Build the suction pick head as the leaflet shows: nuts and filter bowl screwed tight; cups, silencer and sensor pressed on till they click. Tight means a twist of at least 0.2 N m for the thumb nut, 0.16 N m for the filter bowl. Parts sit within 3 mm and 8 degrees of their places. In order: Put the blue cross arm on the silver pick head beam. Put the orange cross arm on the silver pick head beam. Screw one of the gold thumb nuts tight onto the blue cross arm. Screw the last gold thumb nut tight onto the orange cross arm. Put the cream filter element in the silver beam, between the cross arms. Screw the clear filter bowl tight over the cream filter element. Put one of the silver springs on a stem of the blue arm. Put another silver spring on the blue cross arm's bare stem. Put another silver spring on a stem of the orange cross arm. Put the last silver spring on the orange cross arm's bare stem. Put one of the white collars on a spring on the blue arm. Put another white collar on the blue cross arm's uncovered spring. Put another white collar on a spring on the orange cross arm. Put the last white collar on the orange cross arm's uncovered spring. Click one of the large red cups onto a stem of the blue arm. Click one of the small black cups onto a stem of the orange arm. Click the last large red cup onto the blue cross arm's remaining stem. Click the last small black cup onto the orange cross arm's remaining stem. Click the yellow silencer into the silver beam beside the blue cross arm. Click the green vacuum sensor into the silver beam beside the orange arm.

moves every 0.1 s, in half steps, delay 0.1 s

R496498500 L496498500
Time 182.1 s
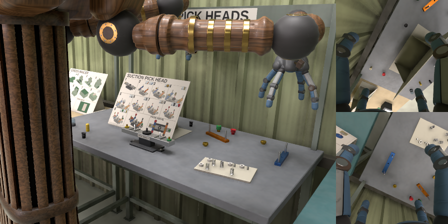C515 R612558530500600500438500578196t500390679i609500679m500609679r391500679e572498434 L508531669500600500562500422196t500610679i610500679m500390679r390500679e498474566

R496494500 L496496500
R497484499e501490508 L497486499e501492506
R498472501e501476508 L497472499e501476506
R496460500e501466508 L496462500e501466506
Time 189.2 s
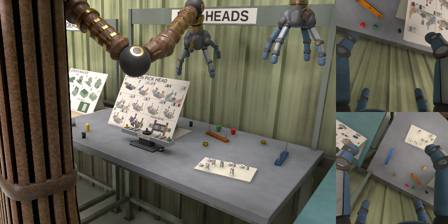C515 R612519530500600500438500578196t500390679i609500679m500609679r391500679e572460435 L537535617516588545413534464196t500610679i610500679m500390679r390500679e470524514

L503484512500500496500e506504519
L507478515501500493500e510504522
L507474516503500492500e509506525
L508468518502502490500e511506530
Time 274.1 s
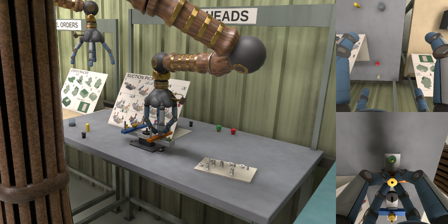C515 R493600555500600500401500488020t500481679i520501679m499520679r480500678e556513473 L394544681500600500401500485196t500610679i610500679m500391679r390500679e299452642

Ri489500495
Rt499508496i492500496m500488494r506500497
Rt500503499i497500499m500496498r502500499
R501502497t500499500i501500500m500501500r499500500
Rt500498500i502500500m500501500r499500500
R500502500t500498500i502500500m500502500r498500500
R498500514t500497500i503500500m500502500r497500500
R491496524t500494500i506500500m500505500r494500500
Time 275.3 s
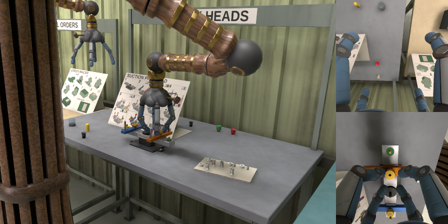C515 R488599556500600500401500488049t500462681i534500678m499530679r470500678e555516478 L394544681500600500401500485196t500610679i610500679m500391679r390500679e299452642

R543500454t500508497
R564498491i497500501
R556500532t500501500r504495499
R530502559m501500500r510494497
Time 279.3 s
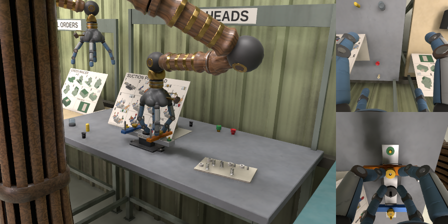C515 R488599554501600500401501488051t500461681i533500679m499532679r469500678e557512478 L394544681500600500401500485196t500610679i610500679m500391679r390500679e299452642

R543500454t500508497m501500500
R565500493t500505498
R556500532t500501499i501500500r503496499
R532502558r509490498
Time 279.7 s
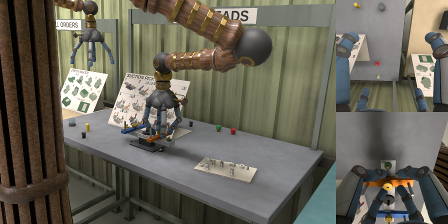C515 R497599552500600500401500488044t500469678i531500679m502532679r465502680e559507471 L393543681500600500401500485196t500610679i610500679m500391679r390500679e299452642

R486500557t500499500
R453500543m494493498r501499500
R439500501m495492497
R442498462i494504499m498498499
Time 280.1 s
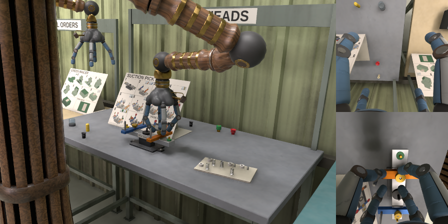C515 R491600559500600499401500489044t500468678i540493681m501532679r469500679e557511482 L394544681500600500401500485196t500610679i610500679m500391679r390500679e299452642

R473498440i490506498
R516498432t500502500i496502499
R545500454t500509498
R565500493i501501500
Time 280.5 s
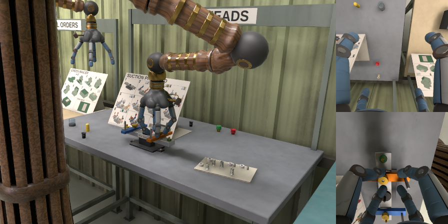C515 R491599549500600501401500488044t500468679i531500679m500531679r465506680e559508472 L393543681500600500401500485196t500610679i610500679m500391679r390500679e299452642

R556502532t500501500i501500500r504495499
R530502559r509490497
R487498558t500499500
R455500542m492493498r501499500
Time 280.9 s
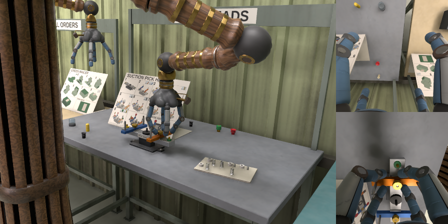C515 R497599559499600499401499488049t500469679i532500679m503537680r469500678e559507478 L394543681500600500401500485196t500610679i610500679m500391679r390500679e299452642

R439500501m496493498
R442498462i495505499m500498500
R473500440i491507498
R511498436i496503499
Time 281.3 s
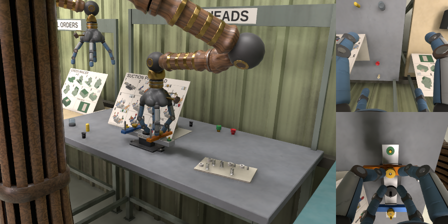C515 R488599554501600500401501488051t500461681i533499679m500531679r468500679e558510480 L394544681500600500401500485196t500610679i610500679m500391679r390500679e299452642

R524500474t500508497i499502500
R530500524t500506498i500501500e502496504
R522500530t500501500
hold
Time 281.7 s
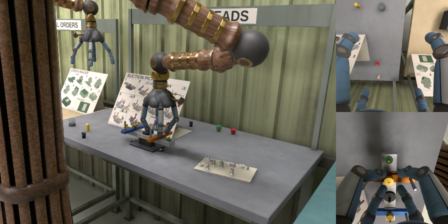C515 R493599554500600500401500489043t500469678i532500679m500531679r468500679e559509477 L394543681500600500401500485196t500610679i610500679m500391679r390500679e299452642

hold
hold
hold
hold
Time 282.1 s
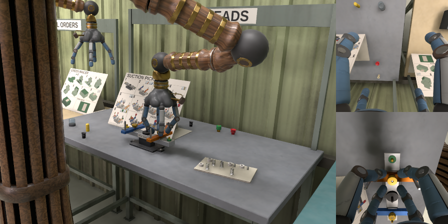C515 R493599555500600500401500489044t500469679i532500679m500531679r468500679e559509477 L394543681500600500401500485196t500610679i610500679m500391679r390500679e299452642

R501500497
R503500497
hold
hold
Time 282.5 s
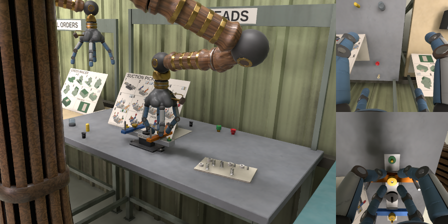C515 R493600555500600500401500489044t500469679i532500679m500531679r468500679e559508476 L394544681500600500401500485196t500610679i610500679m500391679r390500679e299452642

hold
R498500514
R492500526
R471500509
R457500482
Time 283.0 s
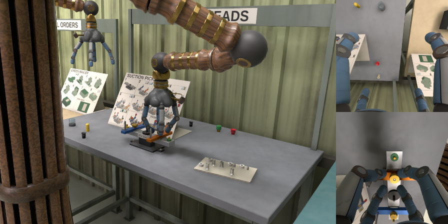C515 R492600558500600499401500489044t500468679i534499680m500531679r468500679e558510481 L394543681500600500401500485196t500610679i610500679m500391679r390500679e299452642

R480500454
R515500436
R545500454t500508497
R564498491
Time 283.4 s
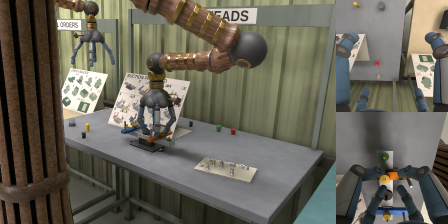C515 R490600549500600500401500488045t500467680i532500679m500531679r466502680e559507472 L394544681500600500401500485196t500610679i610500679m500391679r390500679e299452642

R556500532r505495498
R530502559t500499500r511494496
R485500559r505497498
R453500543m490494498r501498500
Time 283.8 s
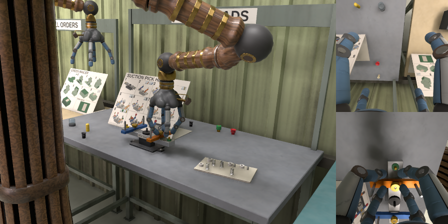C515 R498599557499600499401499488052t500469679i532500679m509540681r468502678e560506478 L394543681500600500401500485196t500610679i610500679m500391679r390500679e299452642

R441500500m493492497
R444498462i495504499m499498499
R473498440i491506497
R515498434t500502500i496503499m501501500
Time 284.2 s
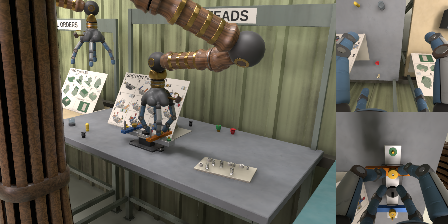C515 R488599556500600500401500489049t500463680i533499679m499531679r468500679e558510480 L394544681500600500401500485196t500610679i610500679m500391679r390500679e299452642

R543500454t500508498i499502500
R565500493
R557502534i501500500r505495498
R532502558t500499500r510490497
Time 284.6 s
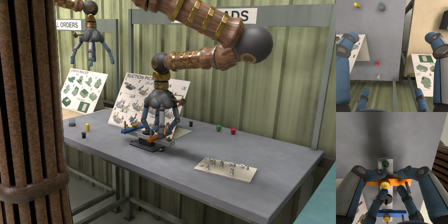C515 R497599550500600500401500488044t500469679i531501679m500532679r461505681e561504473 L393543681500600500401500485196t500610679i610500679m500391679r390500679e299452642

R484500557
R453500543m490493499r501499500
R442500502m493492498
R442498462i495504499m499498500
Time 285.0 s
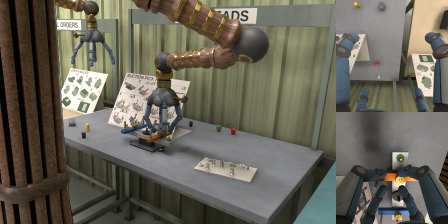C515 R493600560500600499401500488046t500468679i538492680m500533679r469499679e559508483 L394544681500600500401500485196t500610679i610500679m500391679r390500679e299452642

R472500438i491506498
R514498433t500502499i496503499
R545500454t500509497i499501500
R562500492
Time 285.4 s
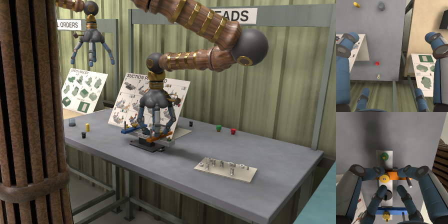C515 R490599549500600500401500488046t500466679i531500679m499532679r467502679e560506473 L393543681500600500401500485196t500610679i610500679m500391679r390500679e299452642

R531500521t500501500r504496499
R495504537r507488499
R484506527r507492498
R492504508500496500500r502496499
